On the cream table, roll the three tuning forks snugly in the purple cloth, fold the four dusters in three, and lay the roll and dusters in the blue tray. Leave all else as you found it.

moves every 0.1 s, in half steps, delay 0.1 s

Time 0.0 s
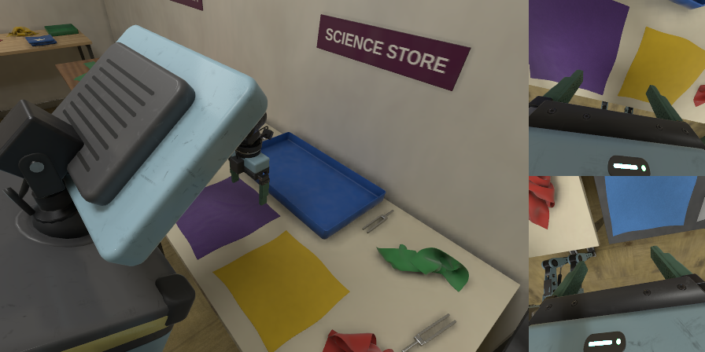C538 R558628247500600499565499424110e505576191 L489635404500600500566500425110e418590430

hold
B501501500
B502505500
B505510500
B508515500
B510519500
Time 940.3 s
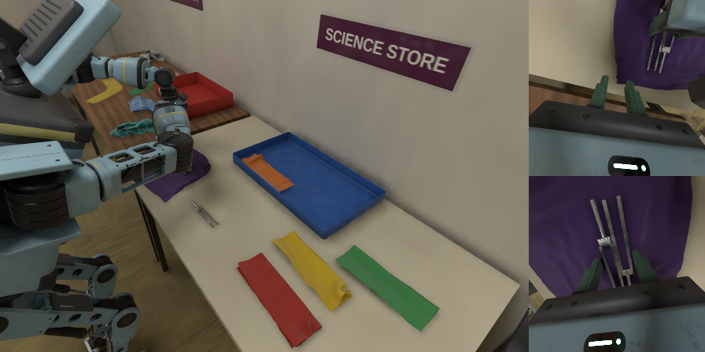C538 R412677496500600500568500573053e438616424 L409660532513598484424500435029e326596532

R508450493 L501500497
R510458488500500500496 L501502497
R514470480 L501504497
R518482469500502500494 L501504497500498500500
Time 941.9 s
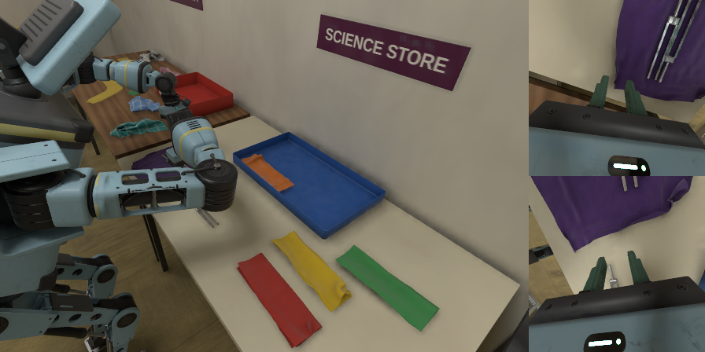C538 R438664448498600503573499568037e473612377 L410665530512599489433500426029e328597531

R540510420497504497500 L503508497
R539512423495504498496 L502508495503496501500
R536514431495504498500e509496428 L503510497
R532516443e505492440 L503510497501496502500
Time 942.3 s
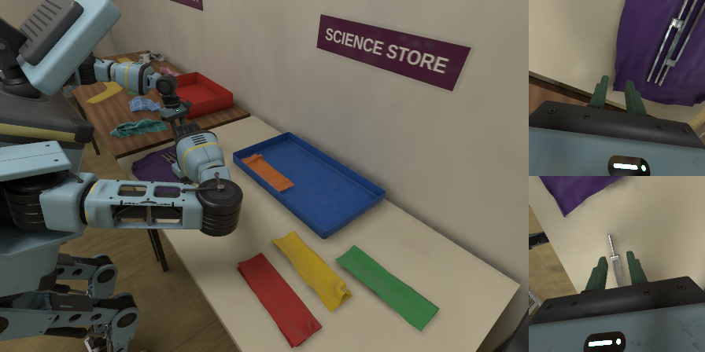C538 R446667432499600501575500566033e475612360 L411666529512599491435501424029e329597531

R524518461 L501512497501494502500
R516522475 L499512498501494502500
R509526486 L502514499501494502500
R507526491 L502512499500494500500
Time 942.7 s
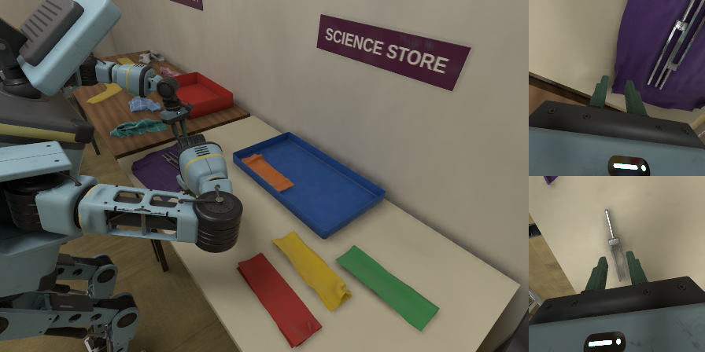C538 R450671425500600501575500566033e475613353 L411669528511599492438500421029e330598531

R505518496
R502506499499502498500 L500502500
hold
R498500501500500500500
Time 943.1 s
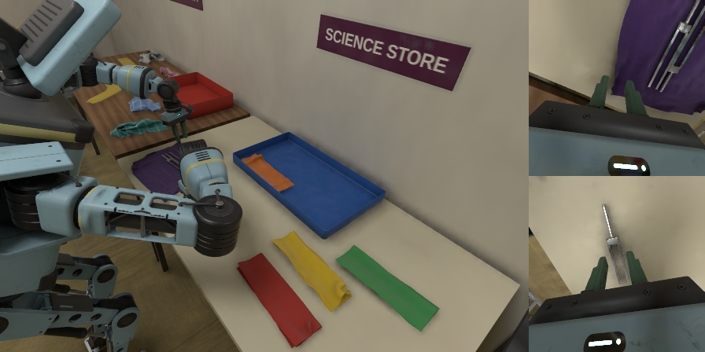C538 R451674425500600500576500565033e475614352 L412670528511599492439500420029e330599531

L500502500
R500504500 L498508501501500502500
R500508500 L494514502503502503500
R499512498 L495520504504506505500
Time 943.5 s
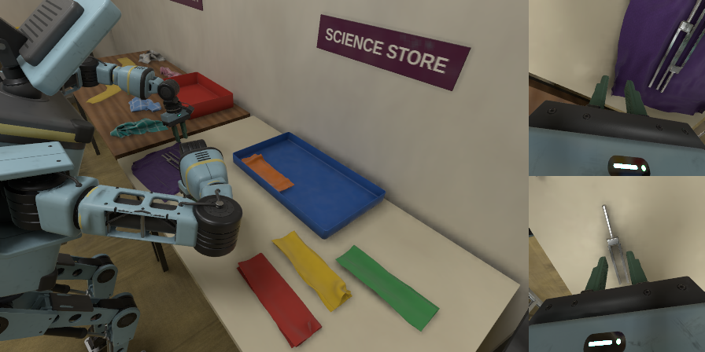C538 R451675425500600500576500565033e475614352 L411672529510599493439500421029e331599531

R499512498 L495524504504506505500
R502512499 L493524505504506505500
R502512499 L493522505504506505500
R500512500 L495518504504504505500
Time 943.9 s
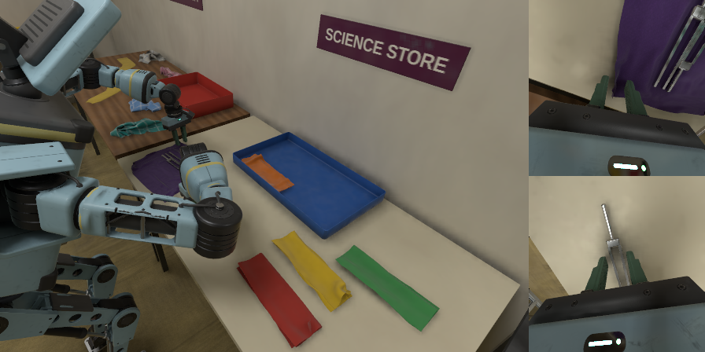C538 R451677425500600500576500565033e475615352 L410676530506600495435500424029e332601530

R499510498 L497516503504502505500
hold
hold
hold
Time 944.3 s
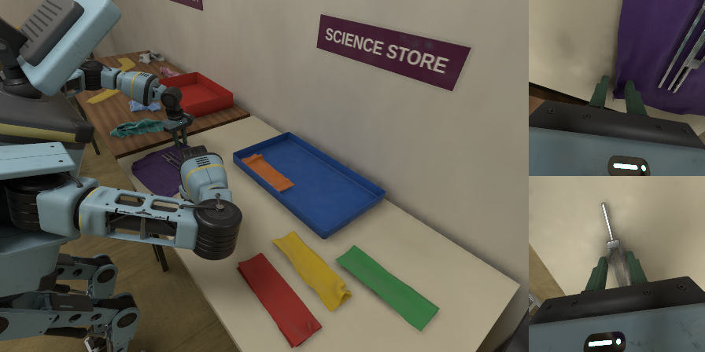C538 R451678424500600500576500565033e475616352 L409679530504600497435500424029e334602530

R501500502500500500495 L500500500500500500495
hold
R500500500498500501495
L500500500500500500495
R500500500500500500495
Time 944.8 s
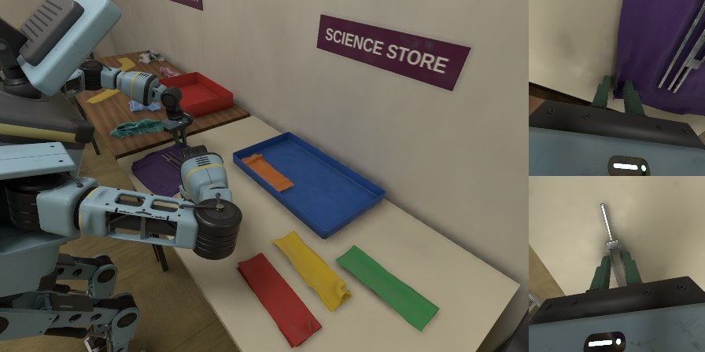C538 R451678424500600499576500565023e475616352 L409679530504600497435500424019e334602530

L499500498500500500495
R500500500500500500495
L500500500500500500496
hold
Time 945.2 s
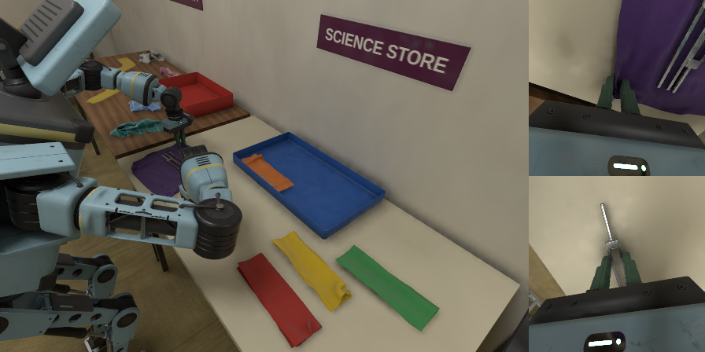C538 R451678424500600500576500565022e475616352 L409679530504600497435500424010e334602530

L500500500500500500497
hold
R500500500500500500504 L500500500500500500497
hold
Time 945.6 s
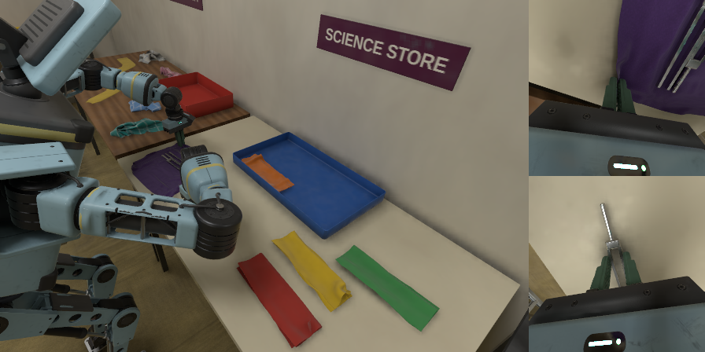C538 R451678424500600499576500565022e475616352 L409679530504600497435500424002e334602530

hold
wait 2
R499480503 L500500500500500500504
R498460505
R495454510
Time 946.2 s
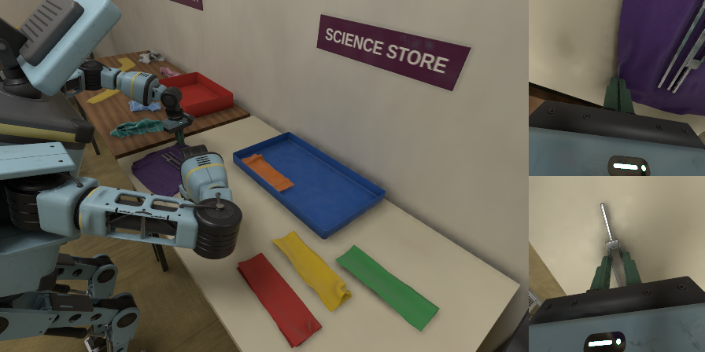C538 R451674425500600500576500565022e475614353 L409679530504600497435500424002e334602530

R493464516
R489474528
R484482536501498502500
R476486550503498501500
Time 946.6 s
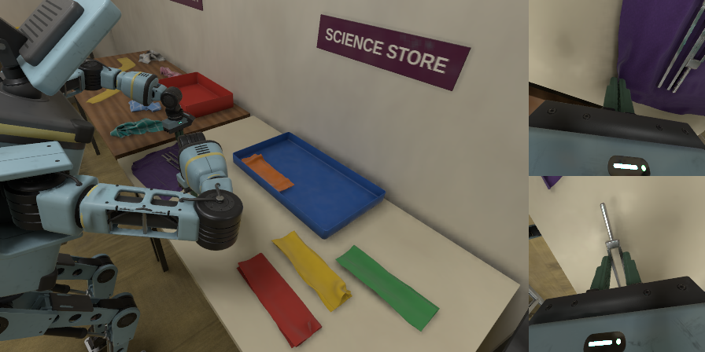C538 R449669429500600500576501565022e475613359 L409679530504600497435500424002e334602530

R470486561503498501500e495494564
R465488571503496501500e491492576
R463490576503496501500 Le500494500
R462494579503496501500
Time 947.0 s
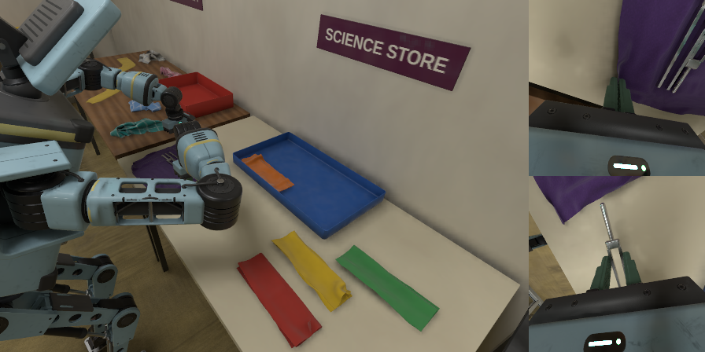C538 R442666443498600501574500567022e473612374 L409679530504600497435500424002e334602530

R462492579 L500500500
R463496576503496501500
R464496574
R465500571502496499500
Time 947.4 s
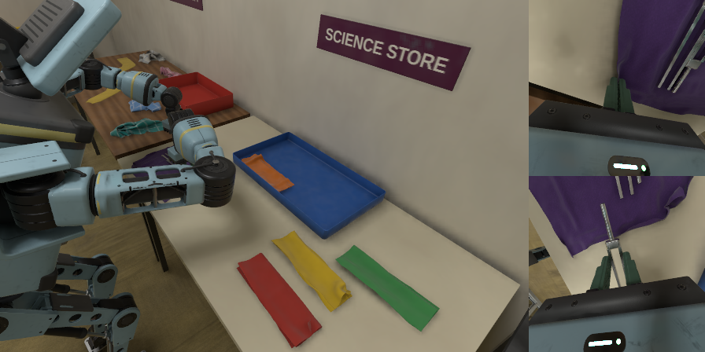C538 R434665460498600502572500569022e467612391 L409679530503600497435500424002e334601530

R466500573
R463502576499496498500e453492574
R462502579499496498500e446490577
R464504578499496498500e442494572
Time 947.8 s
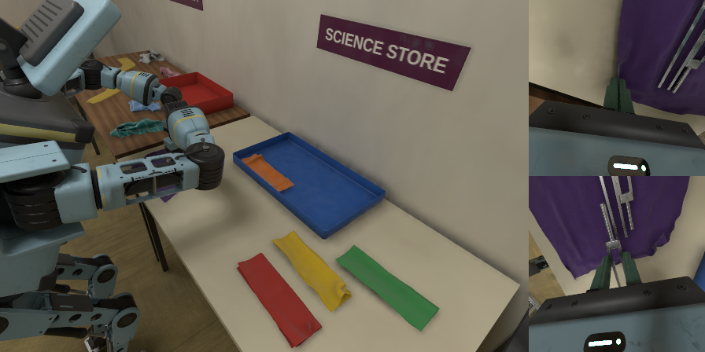C538 R426665476498600501570500571022e457611407 L409678530504600497435500424002e334601530

R466506573499496498500e440498566
R469506565501496497500e444496556
R474508555501498497500
R481512539
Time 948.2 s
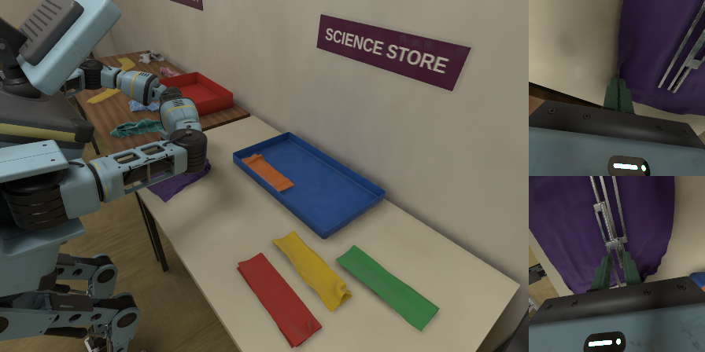C538 R419667492499600500568500573022e445611420 L409679530504600497435500424002e334601530

R486516525
R491522514
R493524509
R498518505
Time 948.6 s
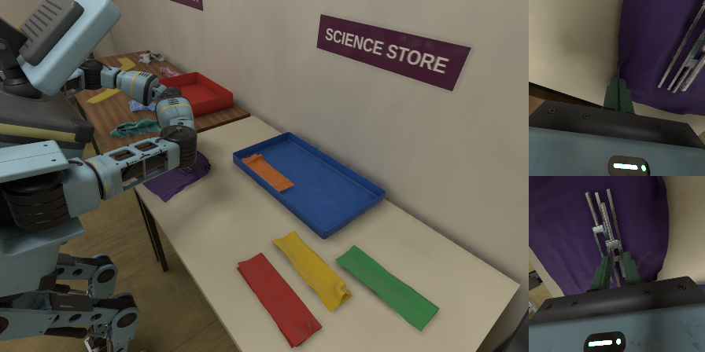C538 R416671496500600501568500573022e440613423 L409679530504600497435500424002e334601530

hold
hold
hold
R500500500
R499506498
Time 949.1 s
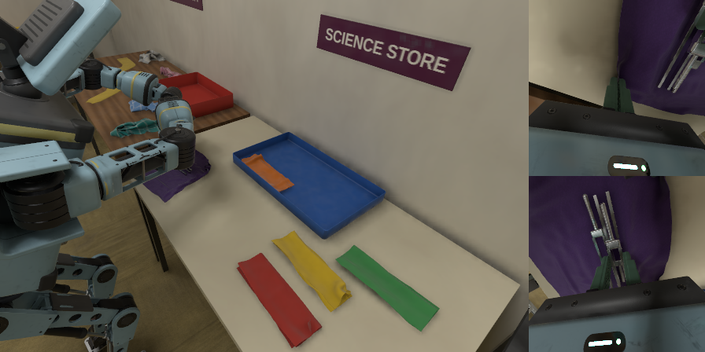C538 R416673496500600501568500573022e440614423 L409679530504600497435500424002e334601530

R499510498
R497510499
R498510501
R498510501
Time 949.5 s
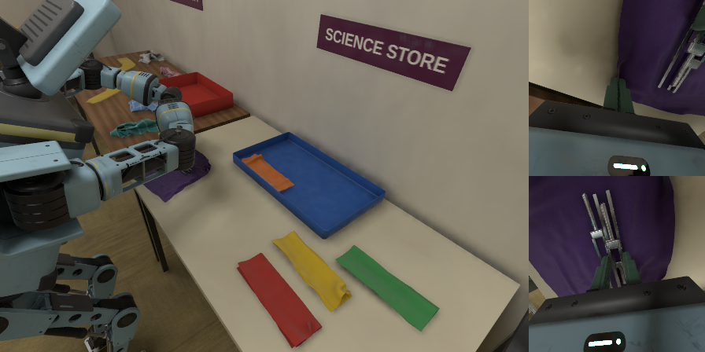C538 R416675496500600501568500573022e439615423 L409679530504600497435500424002e334601530

R499508498
R499504498
hold
hold
R500500500500498500510
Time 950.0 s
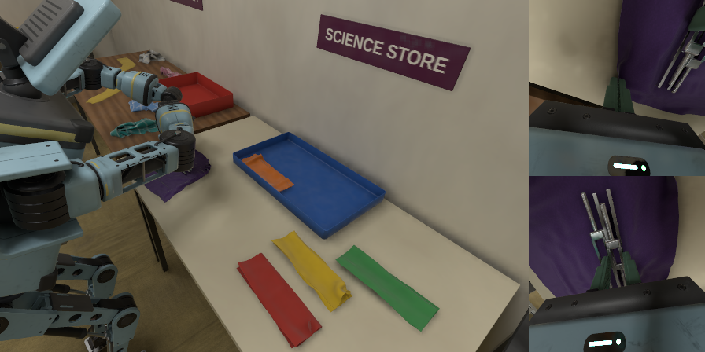C538 R416676496500600501568500573022e439616423 L409679530504600497435500424002e334601530

R500500500500500500507
hold
R500500500500500500500
hold
hold
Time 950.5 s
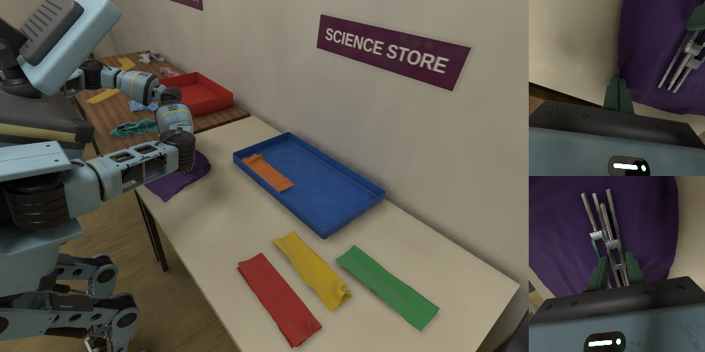C538 R416676496500600501568500573029e439616423 L409679530504600497435500424002e334601530

R501482502
R501464502
R503458501
R507466502
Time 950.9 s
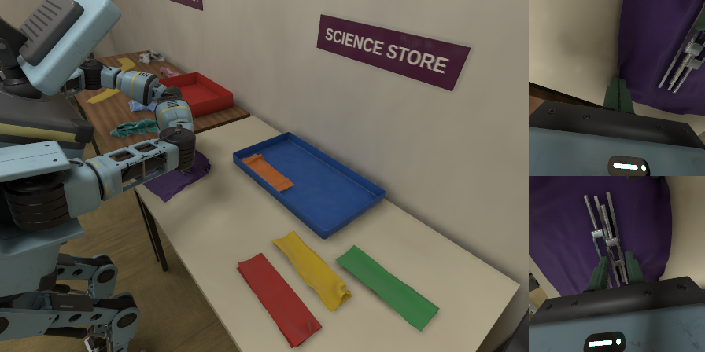C538 R416670496500600501568500573029e440613423 L409679530504600497435500424002e334601530

R524476506
R540486508
R560492511501502502500
R572496513e509486495
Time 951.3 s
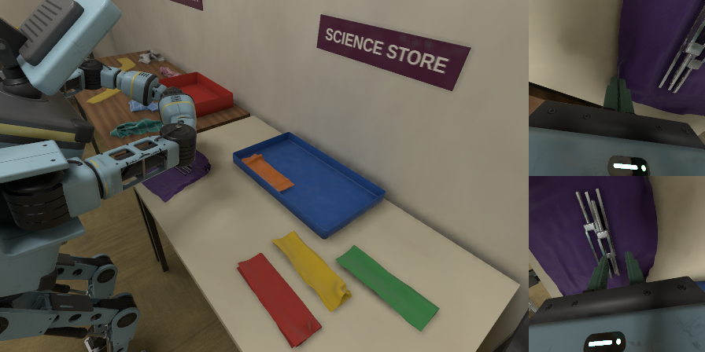C538 R424666498499600501568500573029e441611423 L409679530504600497435500424002e334601530

R569498512503504501500
R556502511
R545512511498502501500
R537522512496502500500
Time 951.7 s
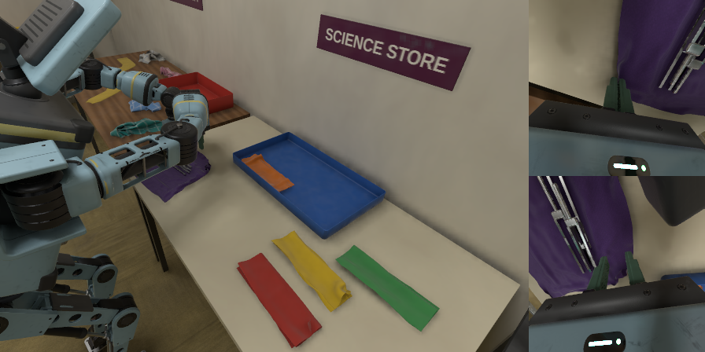C538 R437667500498600501570501572029e441609423 L409679530504600497435500424002e334601530

R528526511495502498500
R520524507497502497500
R510514505
hold
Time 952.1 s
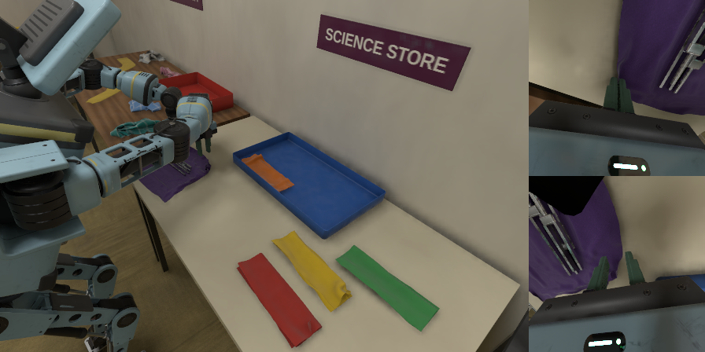C538 R441672502499600498571502571029e435611426 L409679530504600497435500424002e334601530

hold
hold
R508502486502508499500
R513506473502514499500
R518510469502518499500
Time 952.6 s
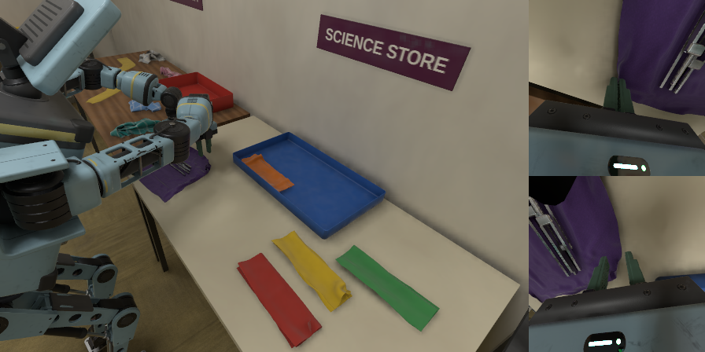C538 R442672500499600499573501568029e440612423 L409679530504600497435500424002e334601530

R515514473502518499500
R508518482500514500500
R503520490500510500500
R501522497
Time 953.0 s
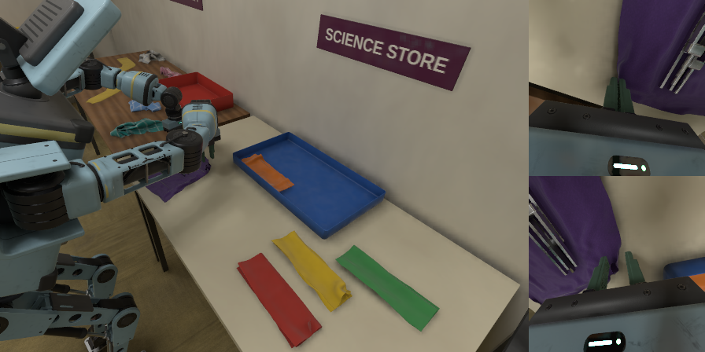C538 R445675495500600500581500559029e445614419 L409679530504600497435500424002e334601530

R501522497500504500500
R500514500
hold
hold
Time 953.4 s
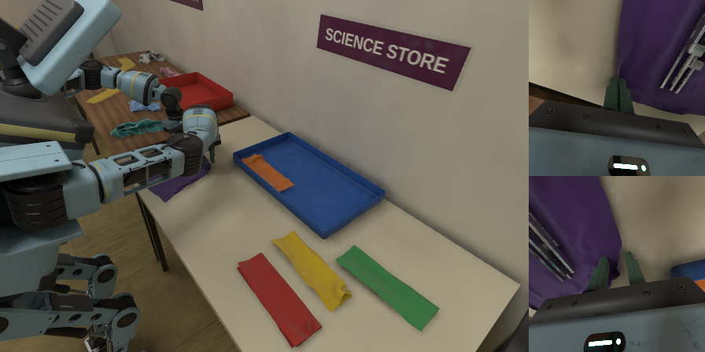C538 R445679495500600500582500557029e445616418 L409679530504600497435500424002e334601530

hold
R500500500500500500494
hold
R500500500500500500494
R500500500500500500494
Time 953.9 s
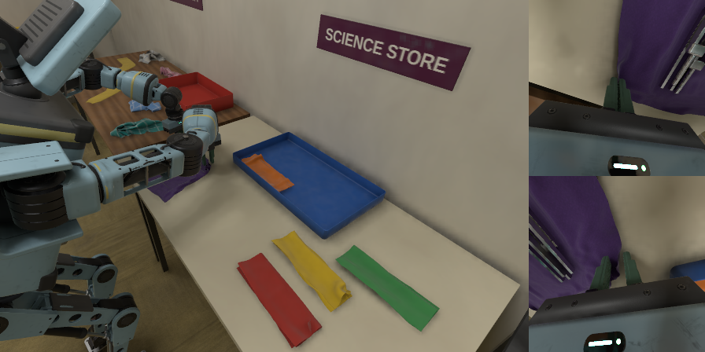C538 R445679495500600500582500557021e445616418 L409679530504600497435500424002e334601530

R500500500500500500494
R500500500500500500494
R500500500500500500495
R500500500500500500497
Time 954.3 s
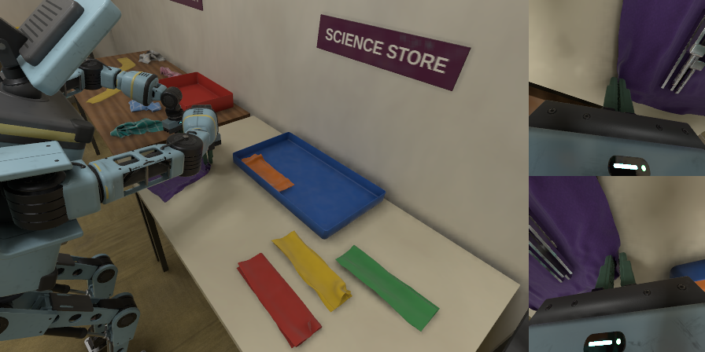C538 R445679495500600500582500557009e445616418 L409679530504600497435500424002e334601530

R500500500500500500497
R500500500500500500497
hold
hold
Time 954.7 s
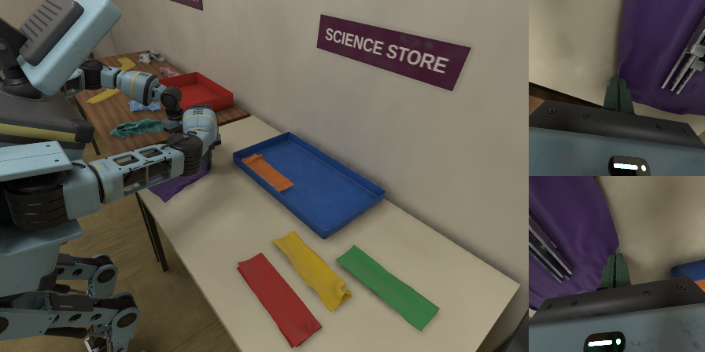C538 R445679495500600500582500557002e445616418 L409679530504600497435500424002e334601530

hold
R500500500500500500497
hold
hold
R499492496501498497504 L497494499501502497500
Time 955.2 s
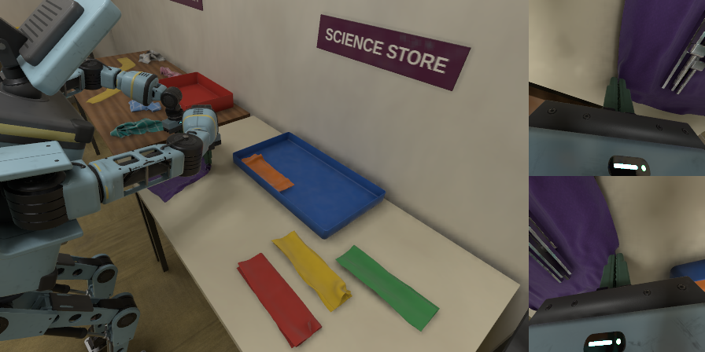C538 R445679495500600500582500557001e445616418 L409679530504600497435500424002e334601530

R496486495 L495488498
R495480493503496497500 L493480494503502497500
R493478492502496495500 L493478492505502496500
R492478490504496494500e520482486 L490478491506502493500
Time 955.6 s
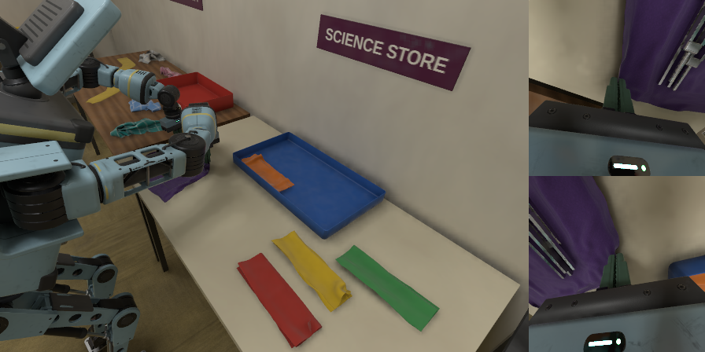C538 R444675494503600502581496559001e448614416 L408675529506600499433504425002e331599531

R489480489504494494500 L489478489506502493500
R491478486505492492500 L489476489508502493500
R488478485507492491500 L488476485508500493500
R488478485509492490500 L485478484510500492500
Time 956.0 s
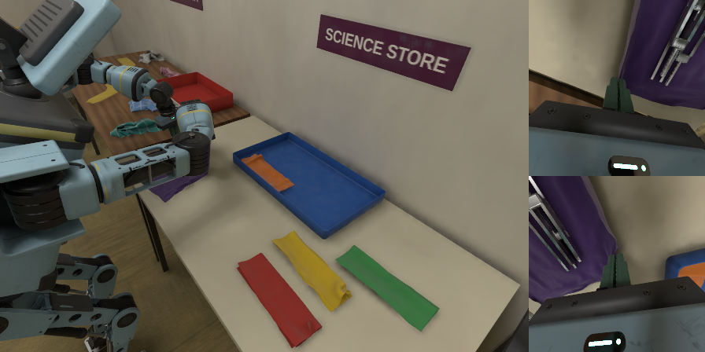C538 R442670491509599507577488563001e453611412 L406670526512599505433511426002e325596532

R486482486509492490500 L483480483512500491500
R483486485509494490500 L482484481509500490500
R482488481509494490500 L482486481509500490500
R481488479509494490500 L479488480510500492500e473486502
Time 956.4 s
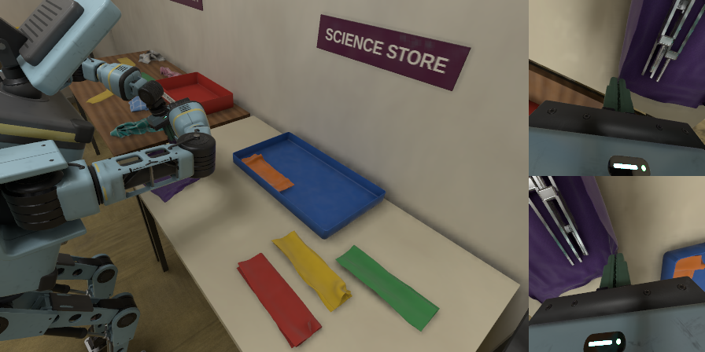C538 R438667488516598515573478565001e457609408 L402666523519597513434522428002e319594533

R481490479509496490500 L479490478512500491500
R482494481509496490500 L481494477509500490500
R482502481507496491500 L481500479508500493500
R483502483507496491500 L482502481508500493500
